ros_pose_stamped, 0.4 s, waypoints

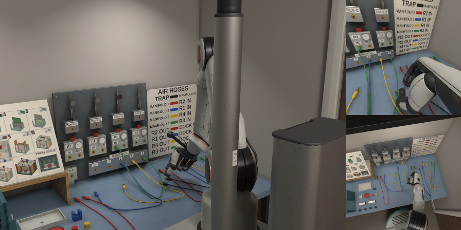R 635 -237 55, 39 37 -84, 69 -72 1, 10, tips 24 44 155, 25 89 157, 9 62 105, -14 57 93, -30 56 85. Base. Camera -507 652 689, 75 -61 -25, -63 -77 -1
pose: {position: {x: 0.6355, y: -0.2369, z: 0.0555}, orientation: {x: -0.890, y: -0.360, z: -0.262, w: 0.100}}
gripper: {position: 0.0100}
thumb: {thumb_x: 0.0244, thumb_y: 0.0441, thumb_z: 0.1548}
index: {index_x: 0.0249, index_y: 0.0892, index_z: 0.1569}
middle: {middle_x: 0.0091, middle_y: 0.0615, middle_z: 0.1053}
ring: {ring_x: -0.0140, ring_y: 0.0574, ring_z: 0.0933}
little: {little_x: -0.0305, little_y: 0.0557, little_z: 0.0846}
base: {forward: 0.0000, left: 0.0000, turn_left: 0.000}

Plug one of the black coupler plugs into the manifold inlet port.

pose: {position: {x: 0.6280, y: -0.2218, z: 0.0213}, orientation: {x: -0.876, y: -0.399, z: -0.249, w: 0.110}}
gripper: {position: 0.0102}
index: {index_x: 0.0248, index_y: 0.0894, index_z: 0.1565}
middle: {middle_x: 0.0091, middle_y: 0.0623, middle_z: 0.1052}
ring: {ring_x: -0.0140, ring_y: 0.0574, ring_z: 0.0931}
little: {little_x: -0.0302, little_y: 0.0558, little_z: 0.0846}
base: {forward: 0.0001, left: 0.0000, turn_left: 0.000}
